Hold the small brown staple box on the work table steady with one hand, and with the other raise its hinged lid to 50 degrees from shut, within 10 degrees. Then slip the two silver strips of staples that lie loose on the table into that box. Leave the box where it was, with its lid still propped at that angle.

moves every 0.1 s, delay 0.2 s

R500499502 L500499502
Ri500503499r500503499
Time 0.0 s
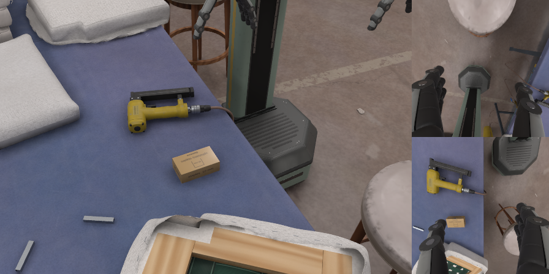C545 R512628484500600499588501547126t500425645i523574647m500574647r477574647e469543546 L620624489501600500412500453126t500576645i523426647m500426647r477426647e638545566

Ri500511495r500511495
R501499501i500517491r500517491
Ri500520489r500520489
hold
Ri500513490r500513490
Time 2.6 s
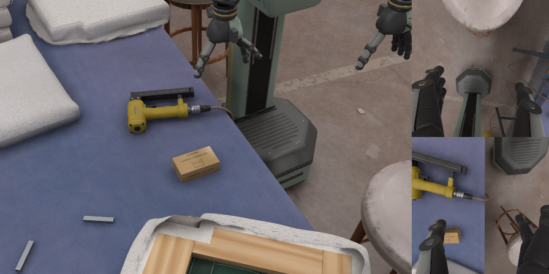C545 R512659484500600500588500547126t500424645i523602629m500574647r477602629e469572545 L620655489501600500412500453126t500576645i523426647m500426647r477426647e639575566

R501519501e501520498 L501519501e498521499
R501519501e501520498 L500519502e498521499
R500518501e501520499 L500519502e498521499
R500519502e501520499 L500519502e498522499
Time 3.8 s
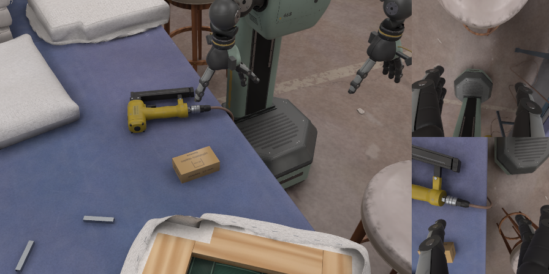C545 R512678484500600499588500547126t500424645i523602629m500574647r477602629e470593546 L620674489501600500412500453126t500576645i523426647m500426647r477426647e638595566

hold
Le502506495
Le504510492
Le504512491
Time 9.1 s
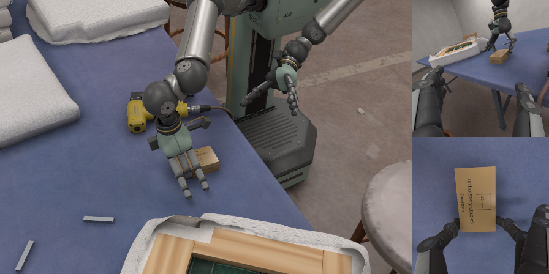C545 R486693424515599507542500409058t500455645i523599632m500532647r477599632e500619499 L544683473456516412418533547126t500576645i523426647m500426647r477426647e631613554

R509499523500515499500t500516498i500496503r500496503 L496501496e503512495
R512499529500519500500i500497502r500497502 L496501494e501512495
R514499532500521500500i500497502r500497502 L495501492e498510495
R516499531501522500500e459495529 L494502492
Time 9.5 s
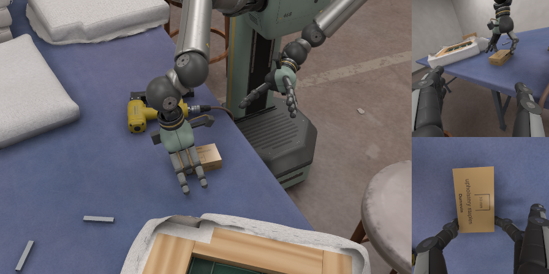C545 R489693429517598505529500404056t500456645i523592638m500529646r477592638e494614504 L543684471456516412418533547126t500576645i523426647m500426647r477426647e632617552

R517499531501522500500t500514498i500497502m500479494r500498502e466497528 L495503492
R518499532501522500500e470500527 L496503493
R518499531500521500500e473504524 L496502494
R517499531500521500500e478503521 L496501494e500511496
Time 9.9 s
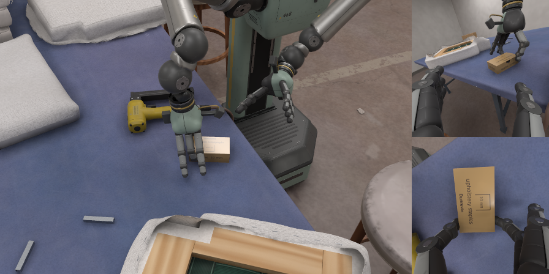C545 R494693440517598500500500400056t500457645i523590639m500530647r477590640e474611518 L541685468456516412418533547126t500576645i523426647m500426647r477426647e630620550

R516499528501519500500e483504517 L497501495e503513495
R514498524501516500500e488503512 L498501496e503512496
R511499517501512500500e494500508 L498500497e500508497
R508499512500508500500e497497506 L499500498
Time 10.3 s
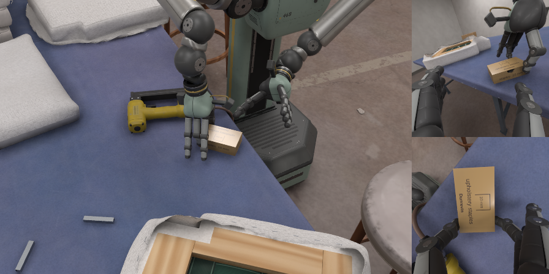C545 R502693454516598494466499406056t500456645i523587641m500530647r477586642e463613529 L539686464456516412418533547126t500576645i523426647m500426647r477426647e630624549

R504499507500504500500
L500499501
R500499502
hold
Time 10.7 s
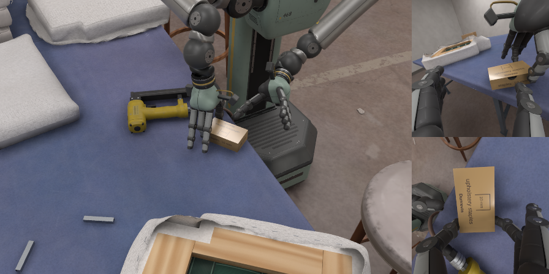C545 R505693459515598492453500411056t500456645i523587641m500530647r477586642e461613532 L538686463456516412418533547126t500576645i523426647m500426647r477426647e630626548

L500499500
L499501496500501500500
L497503491e499513496
L495502490e500517495
L496499492e500514496
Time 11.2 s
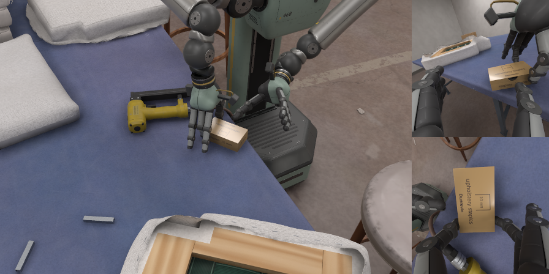C545 R505693460515599492453500411056t500456645i523587641m500530647r477586642e461613532 L538687462455516412418533547126t500576645i523426647m500426647r477426647e630626548

L496498495
L497497496
L498495497
L498494496
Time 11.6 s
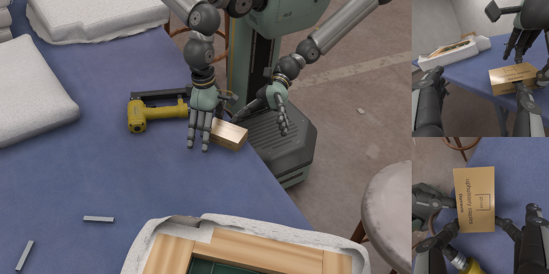C545 R505693460515599492453500411056t500456645i523587641m500530646r477586642e461613532 L536687458455516412418533548126t500576645i523426647m500426647r477426647e630631547

L498493496
L498491496
Rt500512499r500502498 L497489495t500498501e499505499
L497487494e499507498
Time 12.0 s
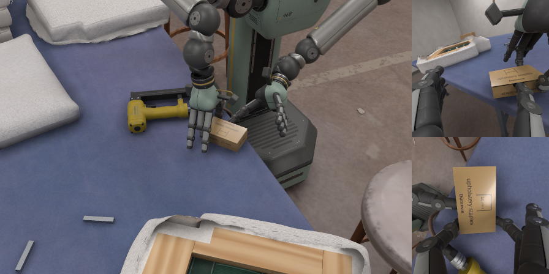C545 R505693459515599492453500412055t500458644i523587641m500531647r477586642e461613532 L534686456454516413419533548126t500577644i523426647m500426647r477426647e629631547

L497485493t500496502e498504499
L497483493t500494502
R500499502500500500500m500476493 L496487495t500497501
L498489496t500499500
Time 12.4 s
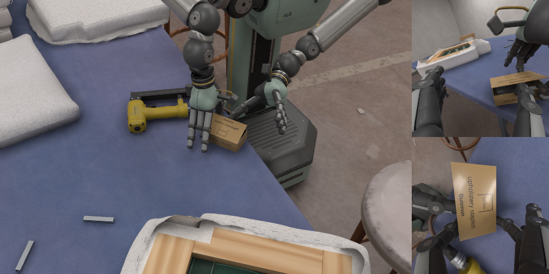C545 R505693459515599492453500412056t500458644i523587641m500532647r477584643e461613532 L533681454454516413419533549126t500578644i523426647m500426647r477426647e630631547

L499493498t500501500
R501499501
Lt500501500
hold
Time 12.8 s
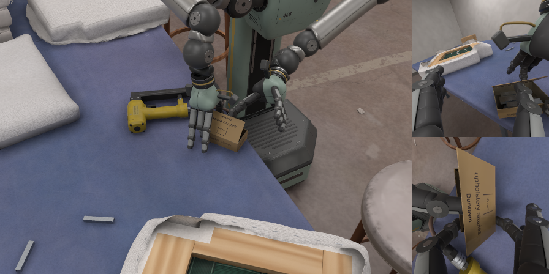C545 R505693460515599492453500412056t500457645i523587641m500531647r477583643e461613532 L532677452455516412419533548126t500574645i523426647m500426647r477426647e628631547

L502499503
L507499510
L515497518
L524493526
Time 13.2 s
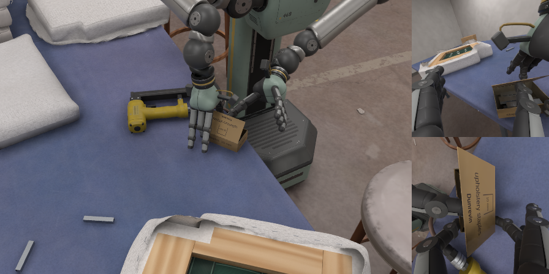C545 R505693460515599492453500412056t500457645i523587641m500530646r477583643e461613532 L532677452455516412418533548126t500576645i523426647m500426647r477426647e628630547

R500499501500499500500 L532489532
R497499496500496500500 L536487535
R493499491500492500500 L536488535e529470518
R489499484500488500500 L531490530e521472518
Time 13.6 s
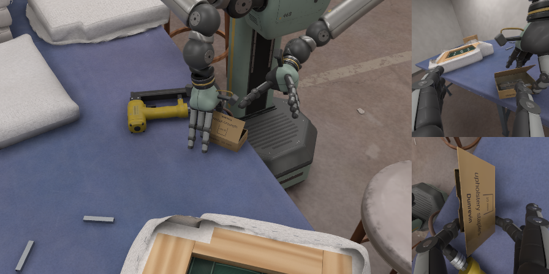C545 R505693459515599492454500411056t500457645i523587641m500530646r477583643e461613532 L542675462455516412418533548126t500576645i523426647m500426647r477426647e640624550

R486499479500484500500 L524492524e519481515
R485500475499481500500 L519495517
R486500474499481500500 L513495512
R486499474500481500500 L506497508
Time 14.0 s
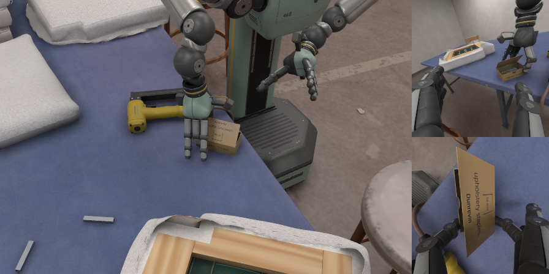C545 R500693451517599496474501404056t500457645i523587641m500530646r477583643e467610528 L556670476455516412418533548126t500576645i523426647m500426647r477426647e651613557

R486499474500480500500
R486499475499480500500 L501499501
R486499475499481500500
R487499475499481500500
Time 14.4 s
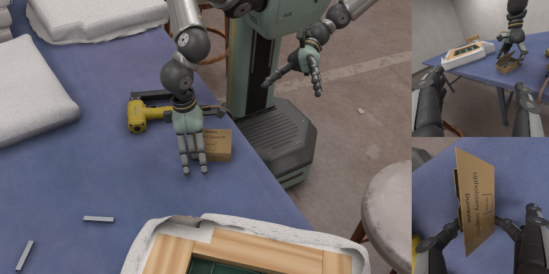C545 R494693439517598502504501400056t500456645i523587641m500529646r477583643e479607518 L559670478455516412418533548126t500576645i523426647m500426647r477426647e654611559

R488499475499481500500
R490499479500483500500
R492498483500486500500
R495498488499490500500
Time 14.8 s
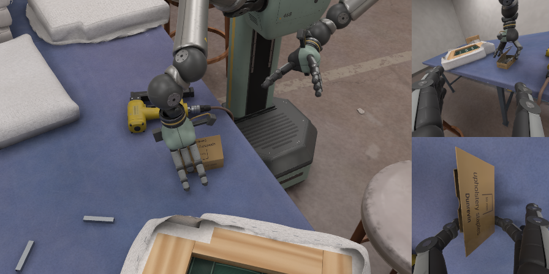C545 R489693428517598506532500405056t500456645i523587641m500530646r477583643e494611506 L559670478455516412418533548126t500576645i523426647m500426647r477426647e654611559

R496499493499493500500
R498498497
L500499501
hold
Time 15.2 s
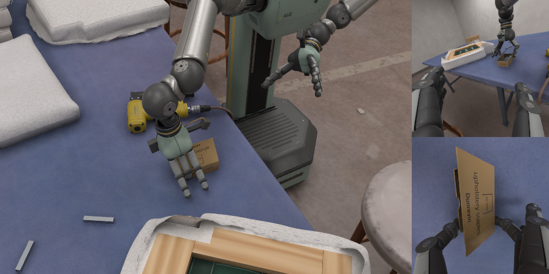C545 R486693423516598508545500411056t500456645i523587641m500530646r477583643e500618500 L559670478455516412418533548126t500576645i523426647m500426647r477426647e654611559

hold
Rt500513499m500484496
Rt500506502i500498501m500488499r500503498
Rt500492505i500495503m500503503
Rt500477503i500491504m500530504r500498501
Rt500473500i500493503m500536502r500493502
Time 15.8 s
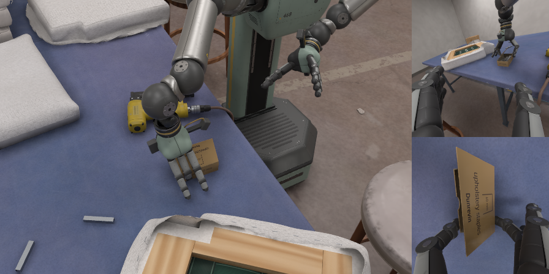C545 R486693423516598508546500411056t500456645i523587641m500530646r477583644e500618500 L559670478455516412418533548126t500576645i523426647m500426647r477426647e654611559

Rt500477497i500495502m500536498r500495501
R501499502t500485497i500495502m500522496r500498500
Rt500492497m500512496r500498500
Rt500497499i500496501
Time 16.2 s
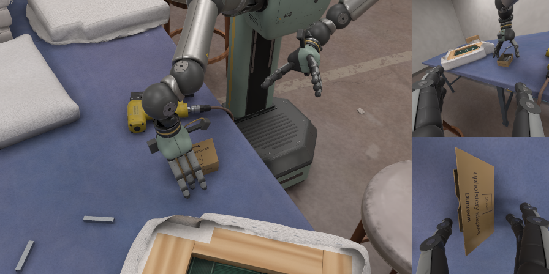C545 R486693423516598508545500411112t500433648i523578645m500562650r477576647e500618500 L559670478455516412418533548126t500576645i523426647m500426647r477426647e654611559

R500498502499499501500t500497499
R499493502498495503500
R497485502495490507500
R495477503492485511500
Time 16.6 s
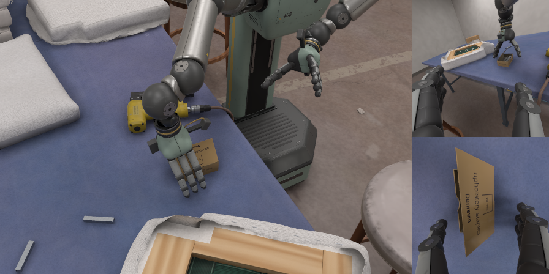C545 R486693423515599508546500411126t500426646i523574647m500574647r477575647e500617500 L559670478455516412418533548126t500576645i523426647m500426647r477426647e654611559

R493470506490481514500
R491466507488478516500
R489465508488477517500e496465529
R489467508487476518500e489470531
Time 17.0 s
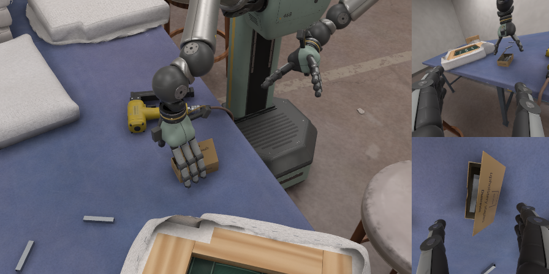C545 R484684423499600499564499423126t500424645i523574647m500574646r477574647e502605507 L559670478455516412418533548126t500576645i523426647m500426647r477426647e654611559

R489471507487475518500e481476533
R489476506487475518500e473484532
R489479506487476519500e465492532
R488483505487475519500e458502532
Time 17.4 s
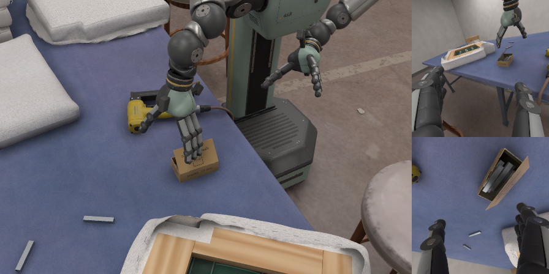C545 R478670426478594475587507450126t500424645i523574647m500574646r477574647e496591522 L559670478455516412418533548126t500576645i523426647m500426647r477426647e654611559

R487486505487475518500e452512531
R487490505486474519500e446523531
R487493504486475519500e449527532
R486497504486475518500e458524535
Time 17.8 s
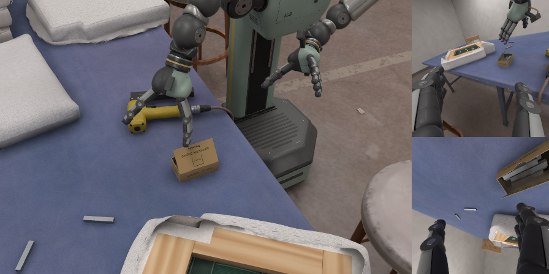C545 R472663427468579447595526482126t500424645i523574647m500574646r477574647e477591537 L559670478455516412418533548126t500576645i523426647m500426647r477426647e654611559

R485499505486475519500
R483502506486475519500
R482504506487475518500
R480505506487476517500
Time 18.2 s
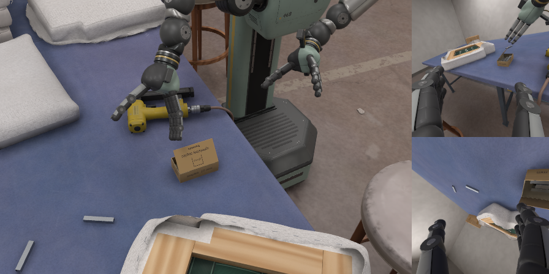C545 R466661428473559424587548506126t500424645i523574647m500574646r477574647e458601553 L559670478455516412418533548126t500576645i523426647m500426647r477426647e654611559

R481505506488478516500
R484503506490481514500
R488501505491485511500 L501499501
R493500503493489508500
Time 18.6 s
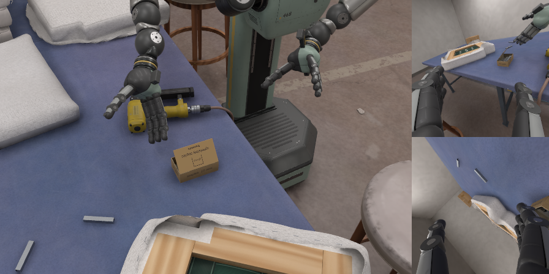C545 R458663430490538408566572523126t500424645i523574647m500574646r477574647e450609567 L559670478455516412418533548126t500576645i523426647m500426647r477426647e654611559

R496499502496492505500
R499499502498495503500
hold
hold
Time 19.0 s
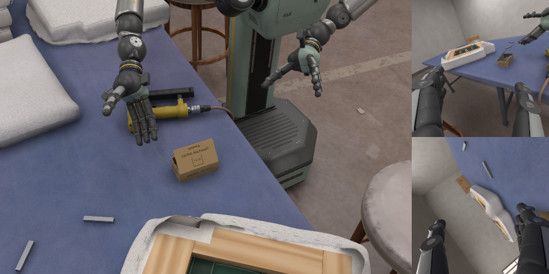C545 R453664431506526404548584526126t500424645i523574647m500574646r477574647e448612570 L559670478455516412418533548126t500576645i523426647m500426647r477426647e654611559

hold
hold
hold
R500498500
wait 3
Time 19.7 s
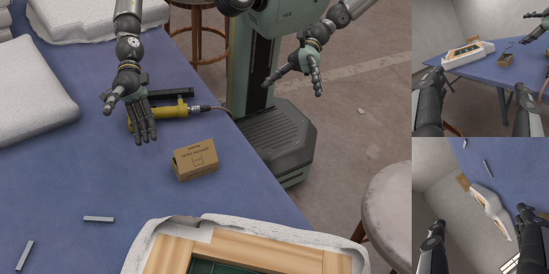C545 R453663431507526404546585526126t500424645i523574647m500574646r477574647e448612570 L559670478455516412418533548126t500576645i523426647m500426647r477426647e654611559

hold
R498498499499501500500
R493498495498501501500
R487498491498502502500e495511492
R481497487497503502500e493516491
R476497484496503503500e493519488
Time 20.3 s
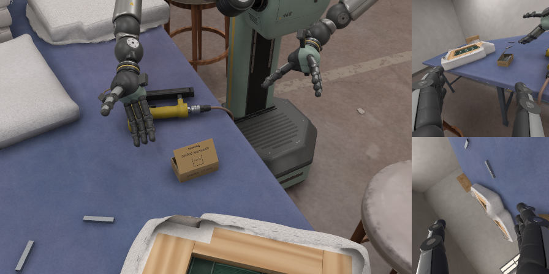C545 R452663430506525403546585525126t500424645i523574647m500574646r477574647e447613569 L559669478455516412418533548126t500576645i523426647m500426647r477426647e654611559

R472498481495504503500e493522485
R469498477495505504500e492527482
R467500475495506505500e493530480
R464502474495506505500e495532476
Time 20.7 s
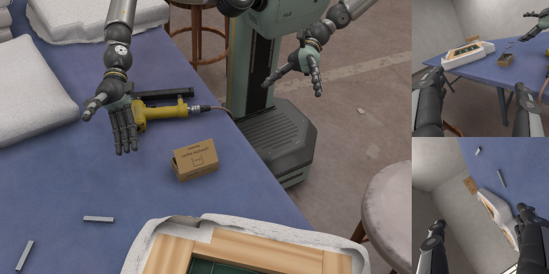C545 R441663423501520402544588518126t500424645i523574647m500574646r477574647e444621564 L559670478455516412418533548126t500576645i523426647m500426647r477426647e654611559

R464504473496507506500e498532473
R465504471496508506500e501533470
R467505470496508506500e504535467
R470506470497508507500e508532464
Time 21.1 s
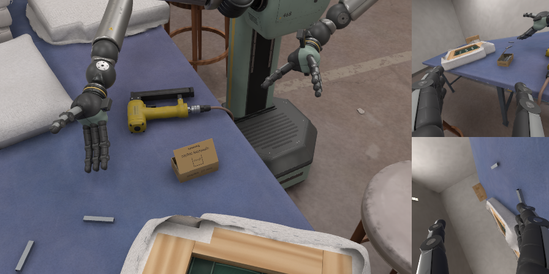C545 R425664411491513401538592508126t500424645i523574647m500574646r477574647e442634555 L559670478455516412418533548126t500576645i523426647m500426647r477426647e654611559

R474506470498508507500e512530464
R478506471499508507500
R483504472499508507500
R487503474500508507500
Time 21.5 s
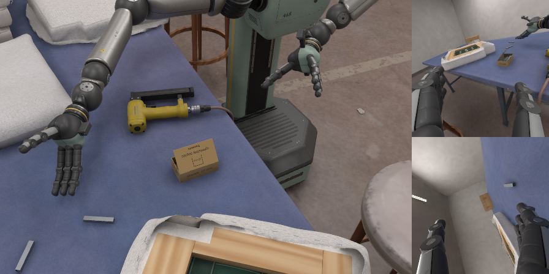C545 R411667397479507403529596501126t500424645i523574647m500574646r477574647e445648540 L559669478455516412418533548126t500576645i523426647m500426647r477426647e655611559

R491501476500508507500
R494497478500508507500
R498495480501507507500e530508464
R501493483502506507500
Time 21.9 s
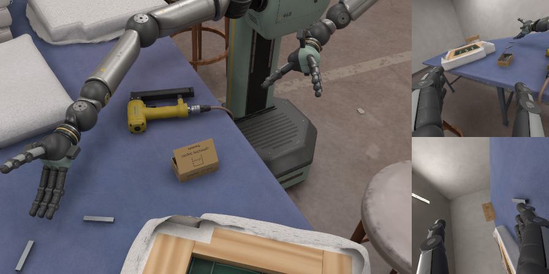C545 R404669385468504406519598498126t500424645i523574647m500574646r477574647e454657525 L559670478455516412418533548126t500576645i523426647m500426647r477426647e655611559

R503487486501506506500
R505490490501505505500
R506489492501505505500
R506489494501504504500
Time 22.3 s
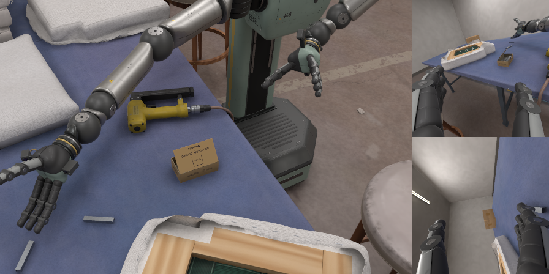C545 R403667377459503409509600499126t500424645i523574647m500574646r477574647e466659512 L559670478455516412418533548126t500576645i523426647m500426647r477426647e655611559

R506489496501503503500
R505491499501503503500
R505492501
R503494502500501501500
